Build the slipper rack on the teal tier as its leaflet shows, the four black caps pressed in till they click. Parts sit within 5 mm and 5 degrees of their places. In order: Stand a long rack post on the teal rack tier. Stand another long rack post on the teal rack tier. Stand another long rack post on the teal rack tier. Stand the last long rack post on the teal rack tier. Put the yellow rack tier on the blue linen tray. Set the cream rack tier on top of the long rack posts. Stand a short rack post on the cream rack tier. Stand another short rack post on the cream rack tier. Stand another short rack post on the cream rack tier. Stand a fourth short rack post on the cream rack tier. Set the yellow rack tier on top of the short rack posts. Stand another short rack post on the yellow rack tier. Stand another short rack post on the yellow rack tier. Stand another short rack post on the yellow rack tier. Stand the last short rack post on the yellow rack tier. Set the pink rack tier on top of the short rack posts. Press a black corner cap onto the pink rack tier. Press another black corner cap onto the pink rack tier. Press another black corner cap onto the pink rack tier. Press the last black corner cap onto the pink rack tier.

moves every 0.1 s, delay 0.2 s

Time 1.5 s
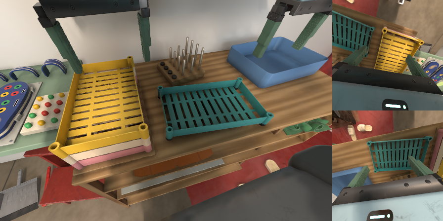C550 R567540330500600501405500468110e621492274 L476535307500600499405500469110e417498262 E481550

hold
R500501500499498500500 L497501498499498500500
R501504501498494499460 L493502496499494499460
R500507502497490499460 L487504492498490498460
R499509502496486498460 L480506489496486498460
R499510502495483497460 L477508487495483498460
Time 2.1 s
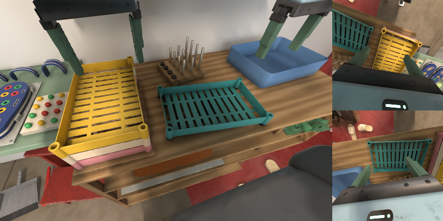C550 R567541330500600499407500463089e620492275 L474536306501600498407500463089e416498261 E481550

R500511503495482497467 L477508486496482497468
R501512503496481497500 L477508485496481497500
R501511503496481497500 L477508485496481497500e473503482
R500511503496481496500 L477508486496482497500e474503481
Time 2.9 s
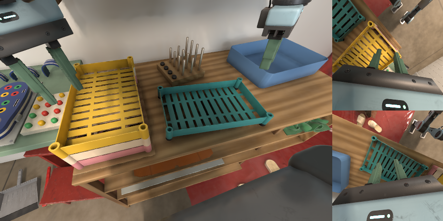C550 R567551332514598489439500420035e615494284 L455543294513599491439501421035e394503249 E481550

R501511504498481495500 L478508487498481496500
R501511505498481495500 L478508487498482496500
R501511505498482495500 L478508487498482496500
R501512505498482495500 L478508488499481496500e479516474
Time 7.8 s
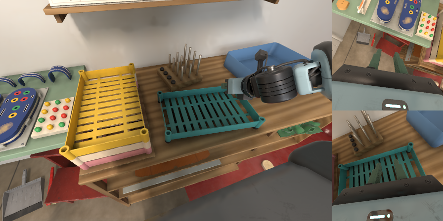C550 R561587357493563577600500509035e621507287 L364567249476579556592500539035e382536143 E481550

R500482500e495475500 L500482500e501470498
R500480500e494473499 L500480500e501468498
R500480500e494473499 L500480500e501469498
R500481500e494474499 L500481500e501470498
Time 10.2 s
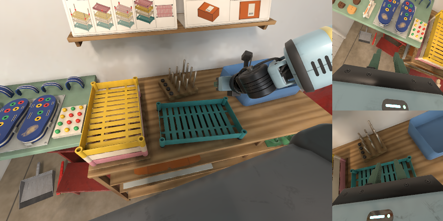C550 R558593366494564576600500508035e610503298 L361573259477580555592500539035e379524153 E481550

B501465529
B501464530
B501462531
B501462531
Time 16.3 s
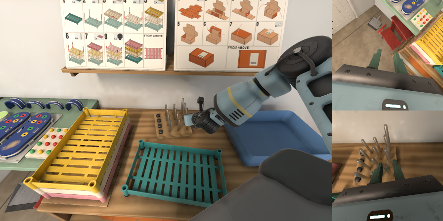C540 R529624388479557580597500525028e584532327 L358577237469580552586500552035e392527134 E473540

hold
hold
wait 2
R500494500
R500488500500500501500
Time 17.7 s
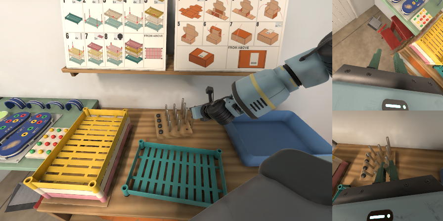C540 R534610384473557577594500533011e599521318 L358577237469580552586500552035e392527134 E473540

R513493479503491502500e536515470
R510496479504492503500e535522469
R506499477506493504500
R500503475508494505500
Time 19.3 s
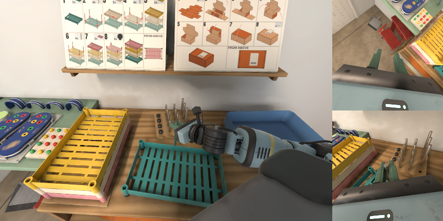C540 R507609359445541573580501560011e612589299 L358577237469580551586500552035e392527134 E473540

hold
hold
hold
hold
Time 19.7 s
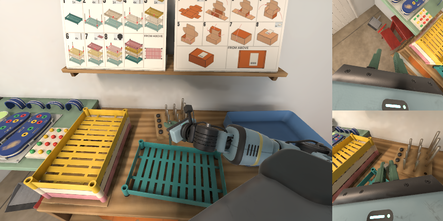C540 R502609359446542573580500560011e607592302 L358577237469580551586500552035e392527134 E473540

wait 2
R490499501498500499500
R479498503497500497500
R470497504496501496500
R467497504494501496500
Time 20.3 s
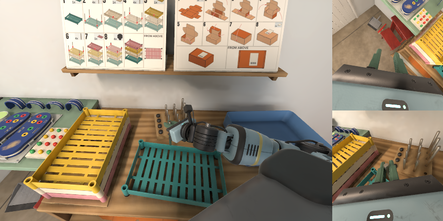C540 R501609359446543572580500560011e605592303 L358577237469580552586500552035e391527134 E473540

R467497503494500496500
R468496503495500496500
R469497503495500496500
R471497502496500497500
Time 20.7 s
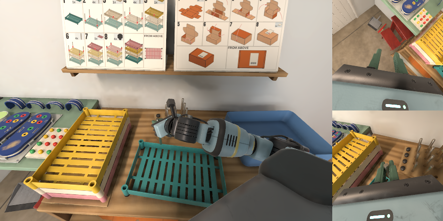C540 R487608361449552569581500559011e590596310 L358577237469580551586500552035e392527134 E473540

R472498501
R474500501
R479503500
R484505500
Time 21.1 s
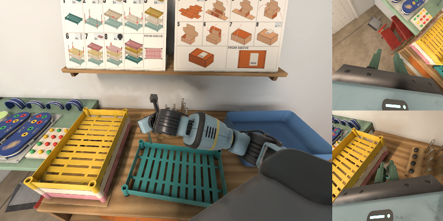C540 R474606362452557566581500559011e575596315 L358577237469580551586500552035e392527134 E473540

R491507500
R497507500
R501507500
R501506500
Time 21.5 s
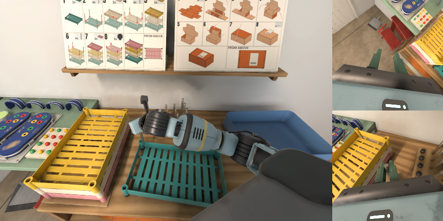C540 R467608362451557566581500559011e568597315 L358577237469580551586500552035e392527134 E473540

R500507500
R500508500
R500509500
R500508500
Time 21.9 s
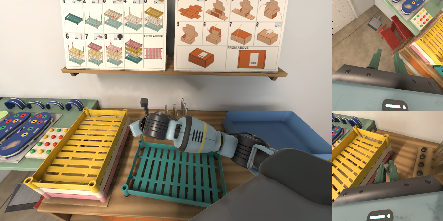C540 R467611362452557566581500559011e568598314 L358577237469580552586500552035e392527134 E473540

R500506500
R500504500
hold
hold
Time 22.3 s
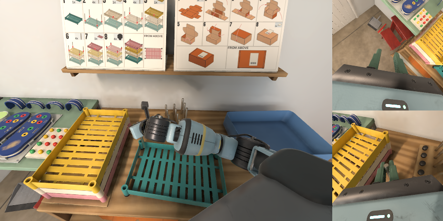C540 R467615362451557566581500559011e568599313 L358577237469580552586500552035e392527134 E473540

hold
R500500500500500500517
R500499499
R505495494
R510490488e508502498
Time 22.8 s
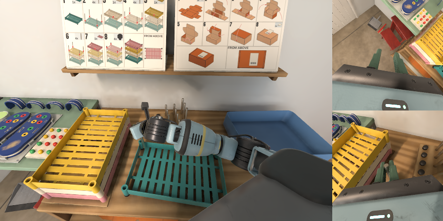C540 R467615362451557566581500559015e568599313 L358577237469580552586500552035e392527134 E473540

R513486484
R514486485
R518490493500502500500
R524496502500504500500
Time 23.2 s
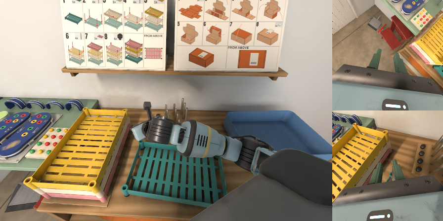C540 R471611358451557566581500559028e571600312 L358577237469580551586500552035e392527134 E473540

R534500514500506500500
R543504522500508499500
R547506526500509499500
R547506527500509500500
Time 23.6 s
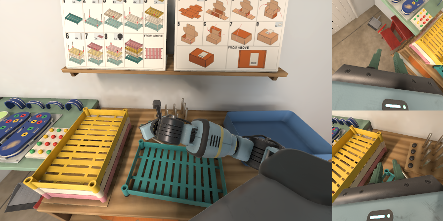C540 R481609358455557569584500555028e580598312 L358577237469580552586500552035e392527134 E473540

R549506527500509500500
R549506527500509500500e531490491
R549506527500510500500
R548506527500509500500
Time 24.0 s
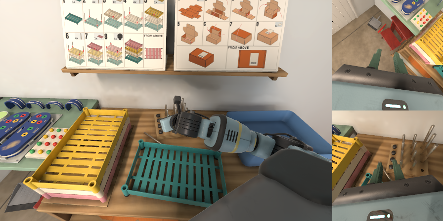C540 R499611368463557573589500545028e595593309 L358577237469580552586500552035e392527134 E473540

R545505526500509500500
R541506525500508500500
R528507521500506500500
R514507516
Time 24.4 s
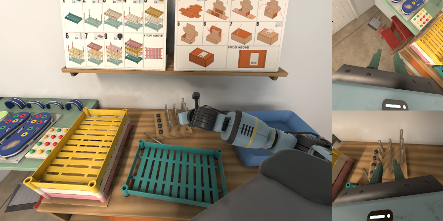C540 R523613381475557578595500530028e606588305 L358576237469580552586500552035e392527134 E473540

R505505509
hold
hold
hold
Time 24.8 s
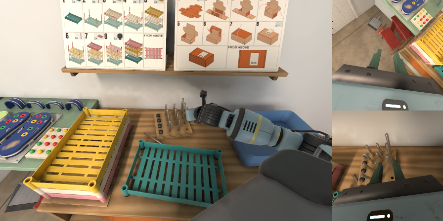C540 R531616388479557579597500525028e609586304 L358576237469580552586500552035e392527134 E473540

R500504499 L500503500
R500512499e500508502 L500511500499500500500e503494504
R500522499499501499500e501515504 L500519500499500499500e506494507
R500527499e501520505 L501525501e507499507
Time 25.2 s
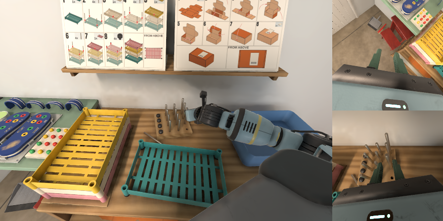C540 R531617387479557579597500525028e609586304 L358577237469580552586500552035e392527134 E473540

R500525500500500500500e502519504 L500525500e507502506
R500522500e502519503 L500523499e507505506
R500517501e502518503 L500518500e507507504
R500516501e502518503 L500517500e506508504
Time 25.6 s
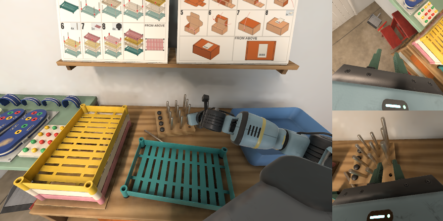C540 R533619382480559579597499525028e612583301 L360578232470581551585500552035e397515132 E473540

R500517500e502518503 L500518500e506509504
R500517500501500500500e502518502 L500518500e506509504
R500516501e502517503 L500517500e507508504
R499510501501500501500e502514503 L500512500501500501500e508507503
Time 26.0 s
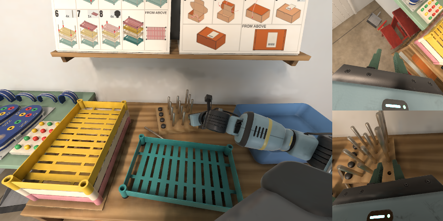C540 R535617380480558579597500525028e614582300 L362576229470581551585500552035e401510131 E473540

R499503501 Le507502502
hold
hold
hold
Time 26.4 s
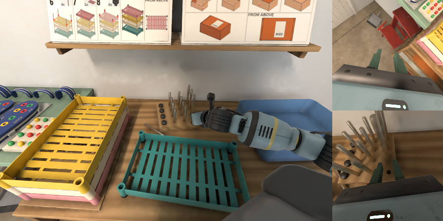C540 R536612378480557580597500525028e615580299 L363573227469580552585500552035e405504130 E473540

hold
R507498493501497500500
R514494485503493501500 L500500500
R522490477505490502500
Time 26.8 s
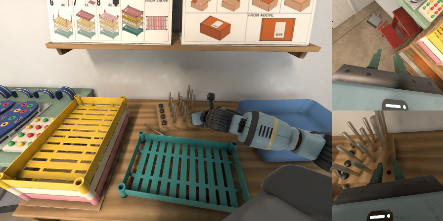C540 R536613378480557579597500525028e616580299 L363573227469580551585500552035e405504130 E473540

R526488472505487502500
R527486470505486502500
R525486470504485503500
R522487472503485502500e514425483
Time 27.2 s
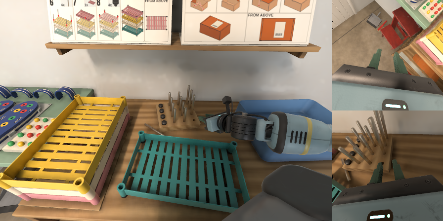C540 R546608367465551579591500541028e629565291 L363573227469580551585500552035e405504130 E473540

R521488474502485502500e508444480
R519488478501486502500e509464475
R516489482500488500500e509480474
R512490485500489500500
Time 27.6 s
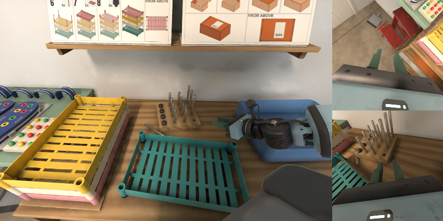C540 R554603357449546573582500558028e637535283 L363573227469580552585500552035e405504130 E473540

R508491488498488499500
R504491491496486497500
R497492497495486494500
R489493502494487491500e495494512
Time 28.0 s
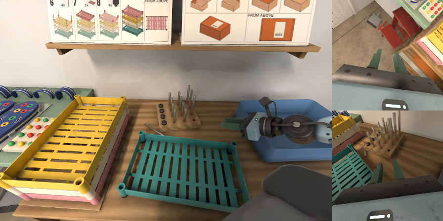C540 R560598349436548560568500573028e641530272 L363573227469580551585500552035e405504131 E473540

R481497505492490490500e491495522
R477500507492492489500e491508526
R473503507493493489500e491526528
R466505508493495488500
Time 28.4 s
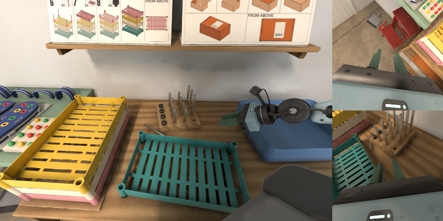C540 R554596350434562543554500584028e640529274 L363573227469580551585500552035e405504130 E473540

R459510506492497486500
R455510508492500485500e464568547
R453511508492501485500e451558549
R450511508492501484500e438546550
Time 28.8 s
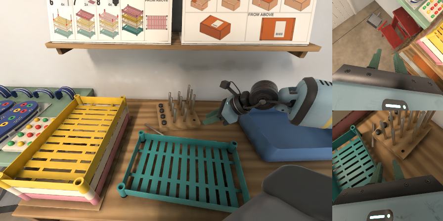C540 R539598353444577530549501587028e634548289 L363573227469580551585500552035e405504130 E473540

R451513508491502484500
R453510509492503484500
R457509509492503485500
R460508510492502486500
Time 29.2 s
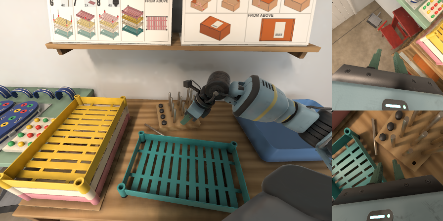C540 R518603357464591521551501586028e608569310 L363573227469580551585500552035e405504131 E473540

R462507511492502487500
R463507511492503487500
R463508512492503487500
R466508512493503488500
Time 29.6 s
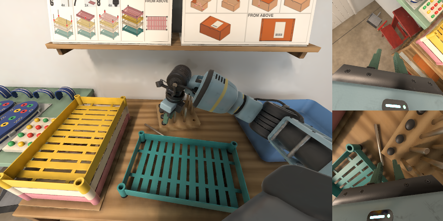C540 R500607362484598509555501584028e579571321 L363573227469580551585500552035e405504131 E473540

R471508510494503490500
R475509509495502491500
R480511508496502493500
R484512507497502495500
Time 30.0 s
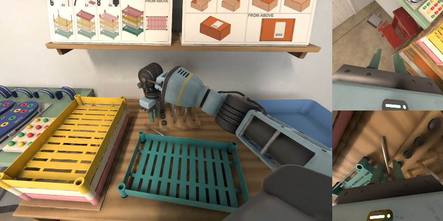C540 R486610366502600498558500581028e551566324 L363573227469580551585500552035e405504131 E473540

R491510504498501497500
hold
R500501501
hold
